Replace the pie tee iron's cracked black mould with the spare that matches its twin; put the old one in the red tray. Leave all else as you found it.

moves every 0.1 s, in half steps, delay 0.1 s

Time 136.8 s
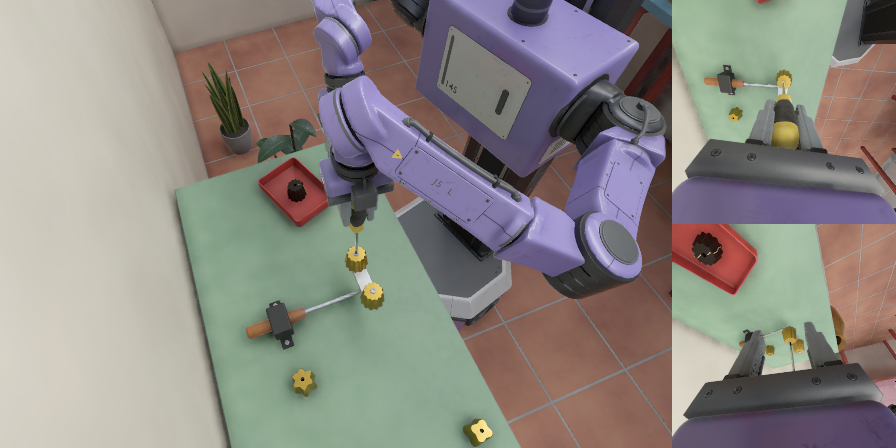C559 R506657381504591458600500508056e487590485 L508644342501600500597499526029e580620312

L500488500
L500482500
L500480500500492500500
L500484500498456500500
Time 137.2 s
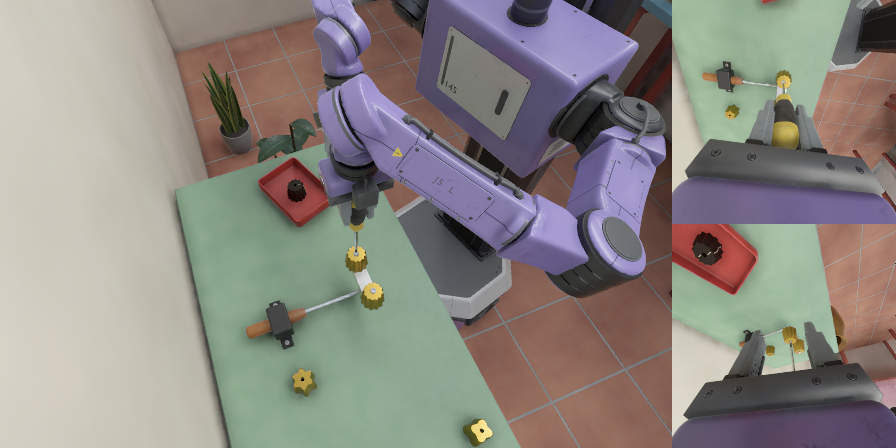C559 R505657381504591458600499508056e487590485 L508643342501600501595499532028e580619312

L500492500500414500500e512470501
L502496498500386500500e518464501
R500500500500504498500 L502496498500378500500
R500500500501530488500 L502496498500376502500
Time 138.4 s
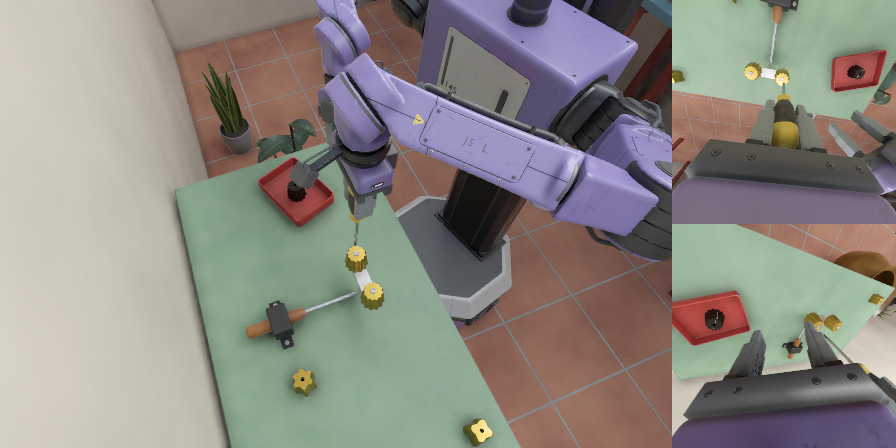C559 R505657381504591459569468435056e495581483 L509636343497600502461497592028e589599315

R497484480515514473500 L509492516511464511500e531504484
R497482478518514469500 L509496516511464513500
R499478478518516467500 L511498515511464513500
R499476476520516465500e482516457 L513500515511462513500
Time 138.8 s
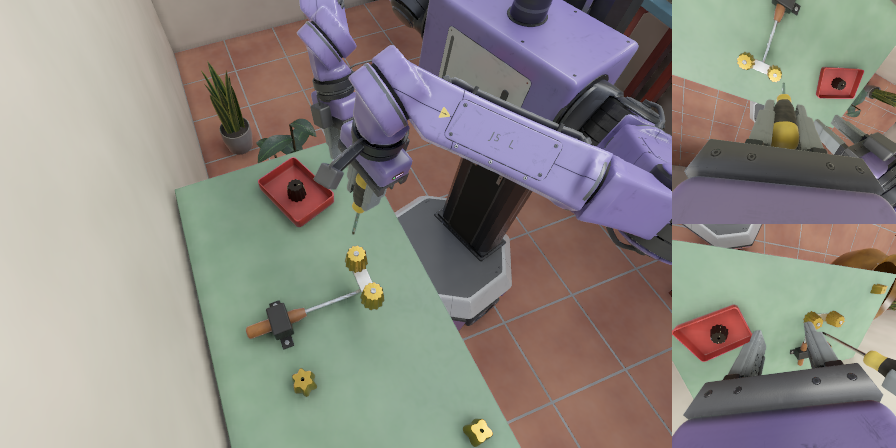C559 R505654378516593466556464425056e493582478 L511634345488599507442487580028e594599313

R499476476520516465500 L513500517511462513500
R499476476520516465500 L511500515511462513500
R499476476520518465500 L511500515513462513500
R499476474520518465500 L511500513513462513500
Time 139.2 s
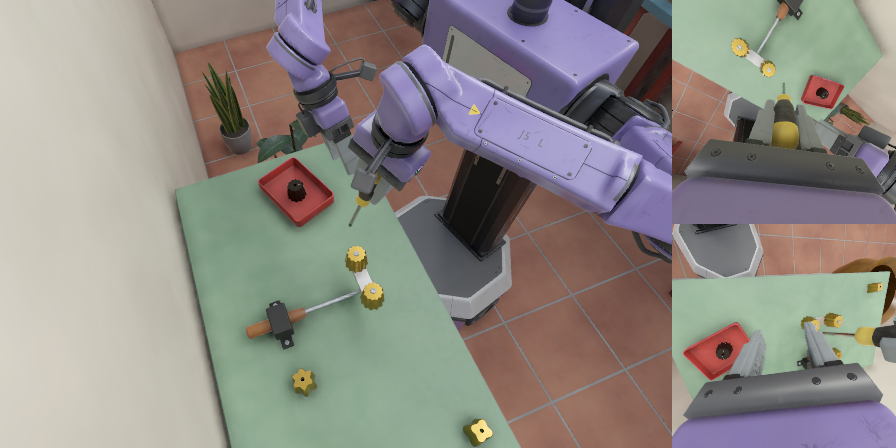C559 R505650374531592475541463417056e490585469 L513634348478597509428478565028e601599311

R499474474520516465500 L511500515513462513500
R499474474518516465500 L511500513511464513500
R497474476518518465500 L511500513511464513500
R497474476520518465500 L511500513511466511500
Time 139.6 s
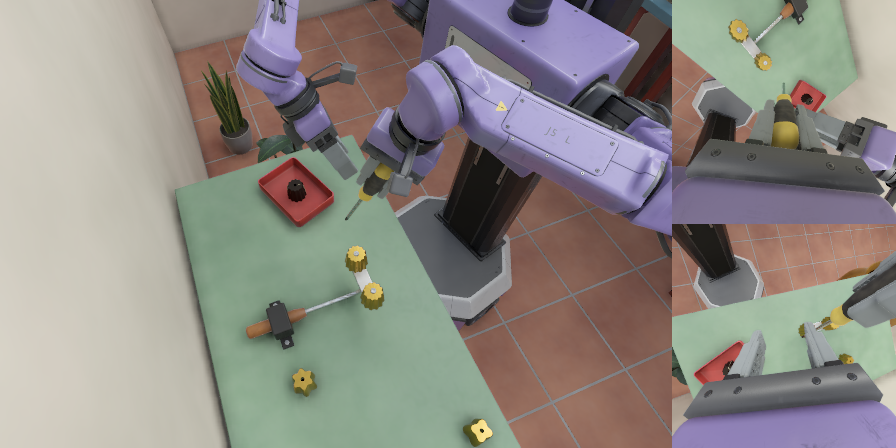C559 R504645369549585482524467409056e489588461 L515634351467594510416466544028e608599309

R497472474520518465500 L511500511509468510500e524502497
R498472472520516467500 L509500510506474508500
R498472472520516467500 L506498508506480508500
R497472474520516465500
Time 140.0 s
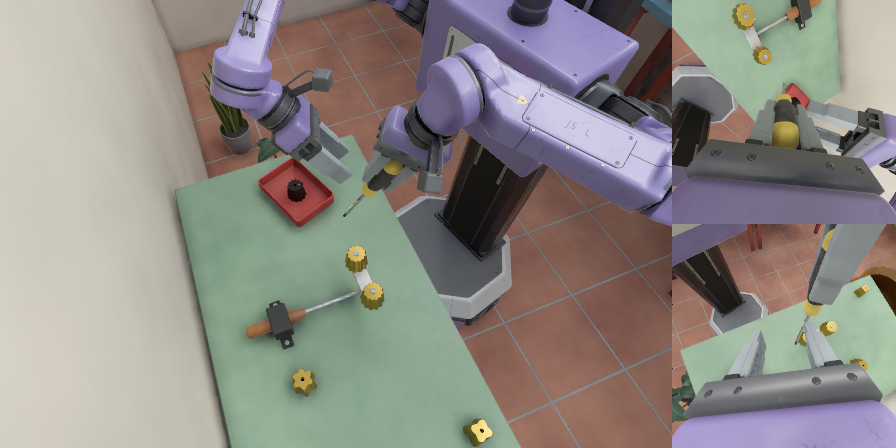C559 R504639364567573486504477403056e488592453 L517635353458590507412457521028e612599309

R497472474518518465500
R497474474518516467500
R497476476516514469500
R497480480515512475500 L500500500
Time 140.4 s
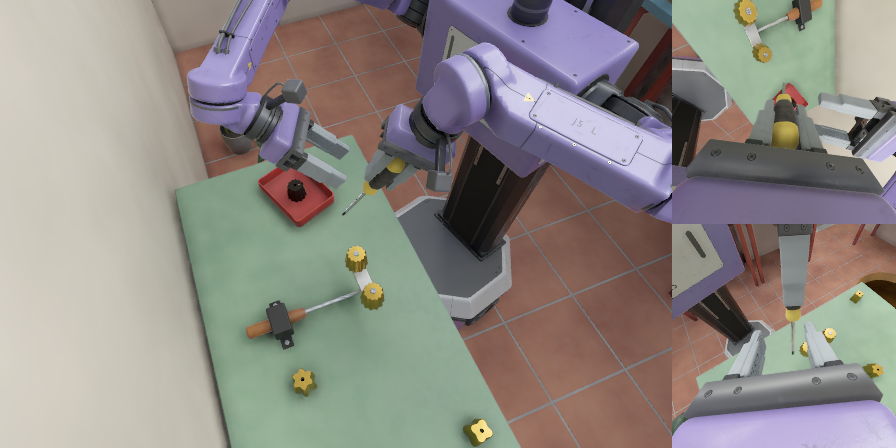C559 R503635360579560487492489401056e487598446 L517635353456589507412455516028e613599309

R497484484511510481500
hold
R500496498502502496500
hold
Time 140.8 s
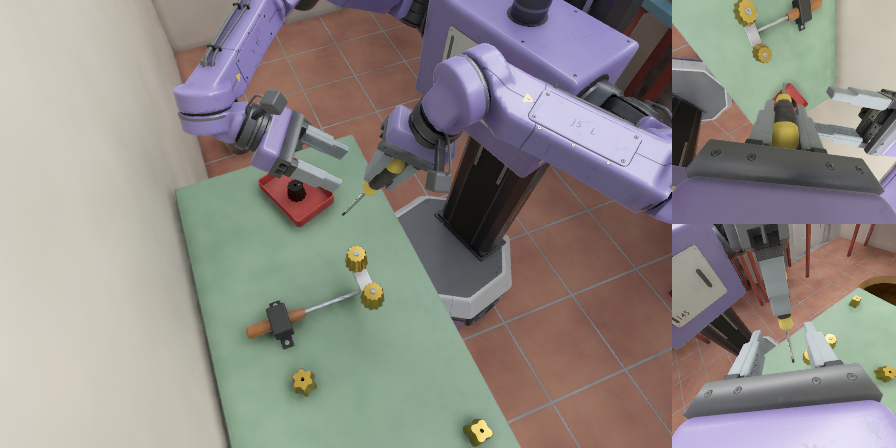C559 R502631356586549485484499401056e487602442 L517635353456590507412455516028e613599309

hold
hold
L500500500500498500500
hold
hold
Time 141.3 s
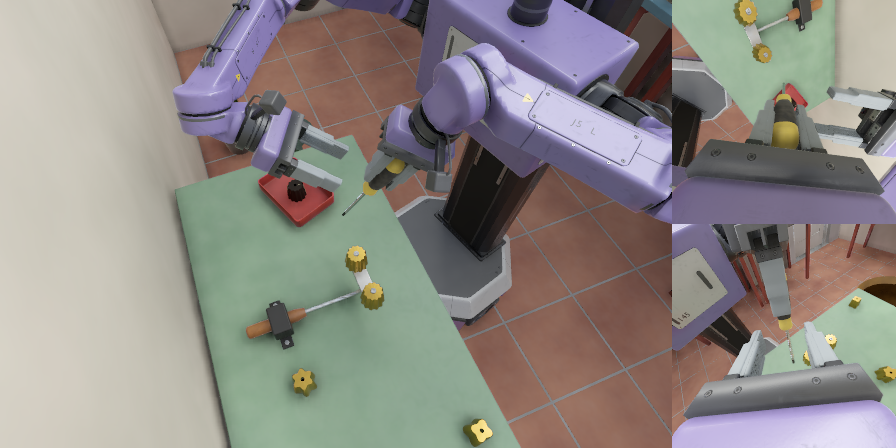C559 R503631356586548485483500401056e487602442 L517635353456590507412455516028e613599309

hold
R518512497500500498500
R536524492
R557536489500502498500e496498506
R565538488500502498500
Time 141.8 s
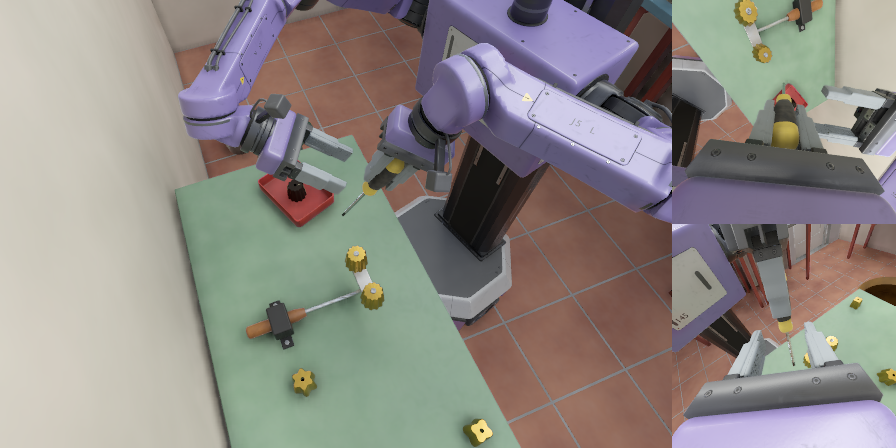C559 R504632356587548485483500401056e487602442 L517635353456590506412456515028e613599309

R562534491
R548526493
R528514494
hold
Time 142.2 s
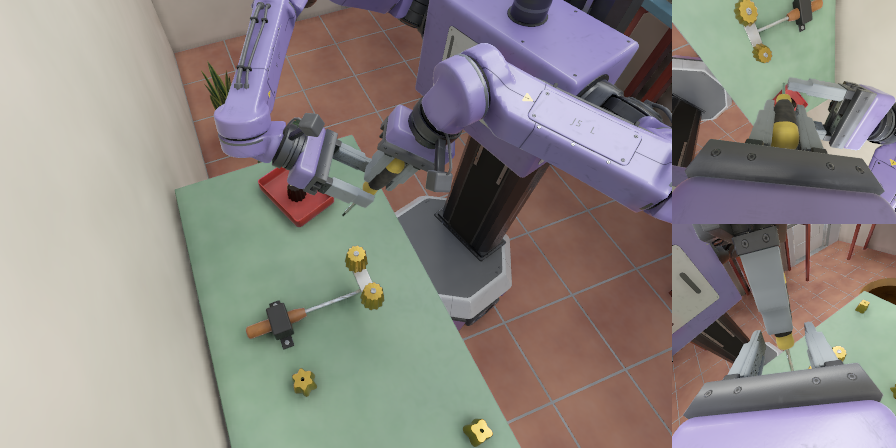C559 R516639353587547485483500402056e487601443 L517635353456590506412456515028e613599309

hold
hold
R500498502500500500460
R500500502500500500460
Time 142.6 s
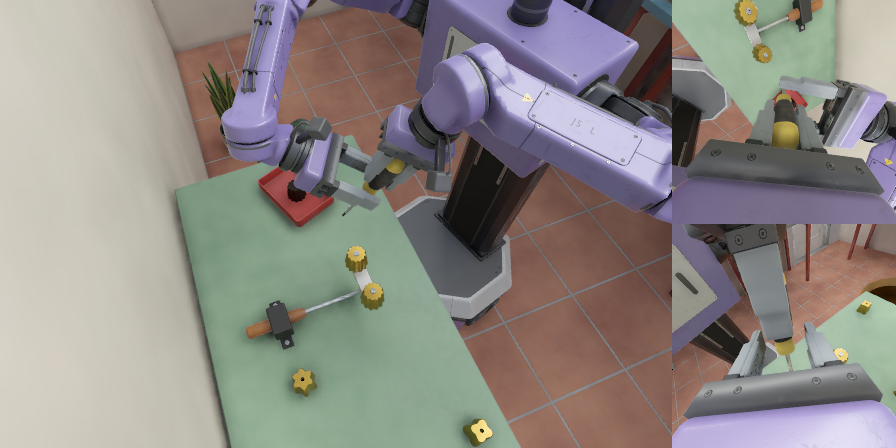C559 R518640353587547485483500402056e487601443 L517635353456590506412456515028e613599309

R500500500500500500465
hold
hold
L502498502
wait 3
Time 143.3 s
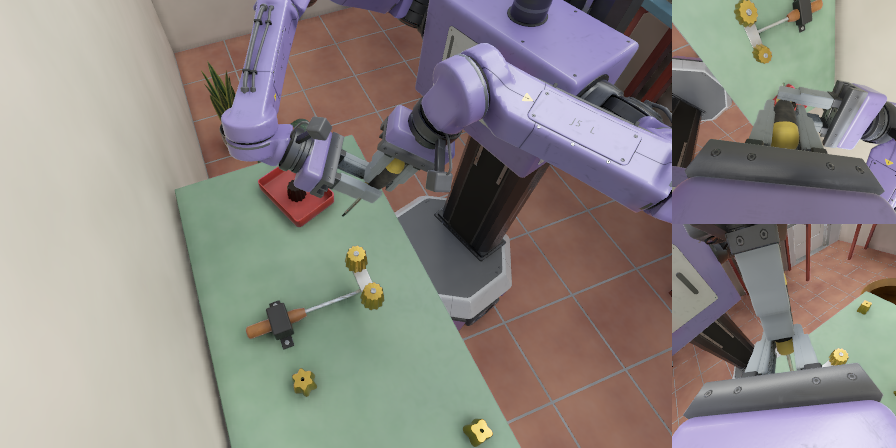C559 R518640353587547485483500401027e487601443 L517635353456590506412456515028e613599309

hold
L500498502500502500528
hold
hold
hold
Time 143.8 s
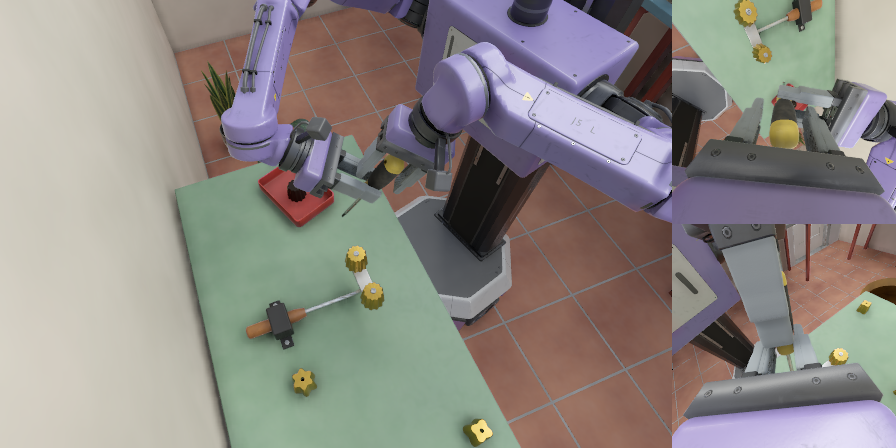C559 R518640353587547485483500402027e487601443 L517635354456590506412456516056e613599309

L506490500
L516470497
L528444496
L538426496
L538424496
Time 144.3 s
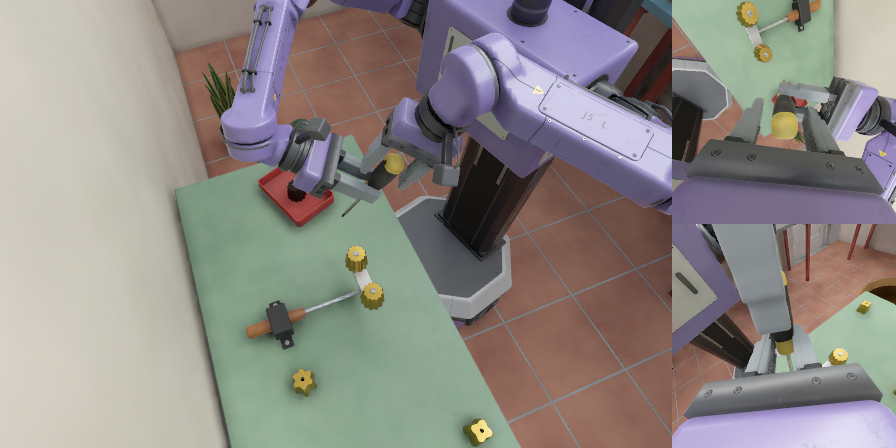C559 R517640353587547485483500402027e487601443 L519630353456590506412455516056e616598309

L532434496
R498504502498496502500 L522456497
R494514504496490506500 L510478497
R492526506493484512500 L504494500
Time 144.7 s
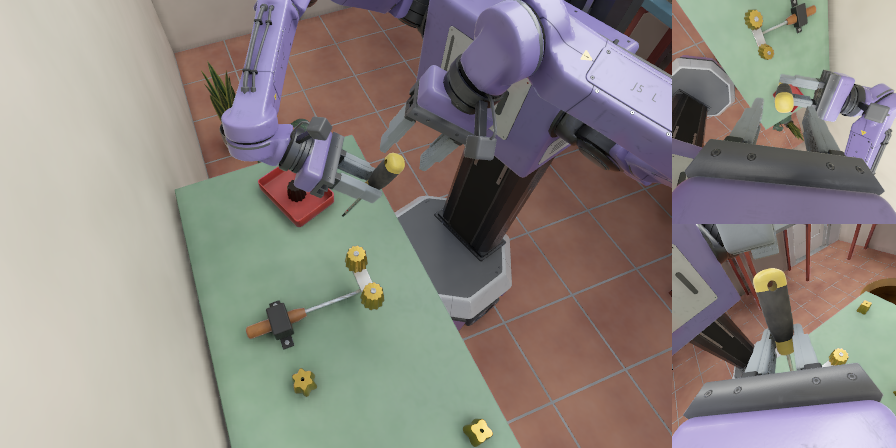C559 R518640353587547485483500401027e487601442 L526618352456589506412455516056e620594311

R491538511489476519500
R487546513487472525500
R485552515485468527500
R485552513485468527500
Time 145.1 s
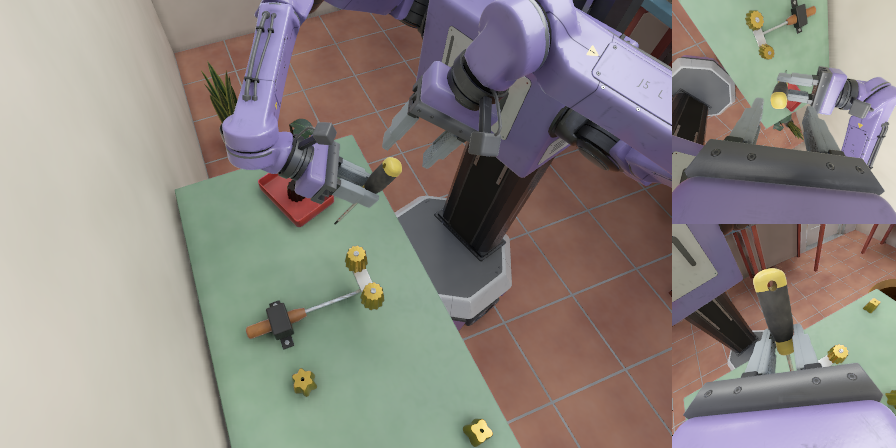C559 R516647355583555493497493400027e488603439 L526617352456590506412456516056e621594312

R485554513485466527500
R483554513485466527500
R483554513485466527500
R481552511483468527500
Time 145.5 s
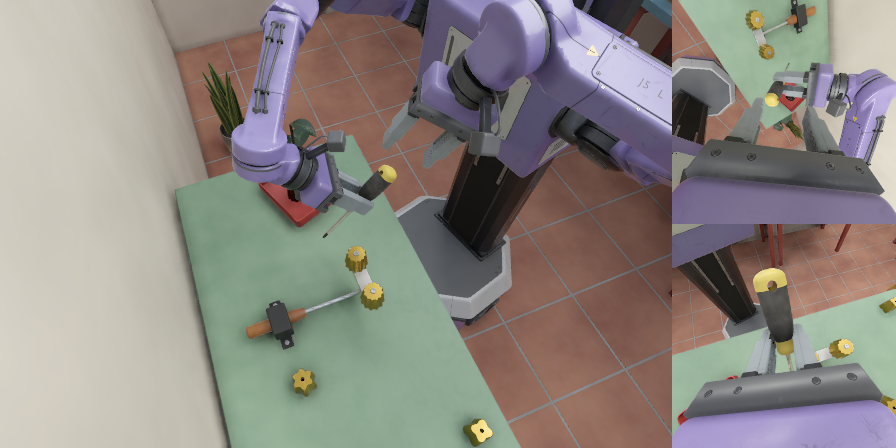C559 R513657357573569504520485403027e490603435 L526617352456590506412456516056e621594312

R483552511483468527500
R481552511483466527500
R483552511485466527500
R481550511485466527500e500500500
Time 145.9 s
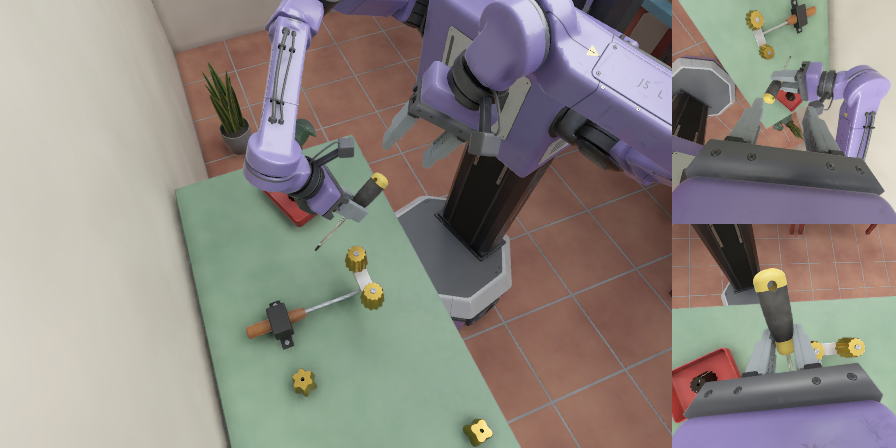C559 R510665359560579510540481410027e491603434 L526617352456590506412456516056e621594312

R480550509485468527500
R480550509483468527500
R480552509483468527500
R480550509485466527500
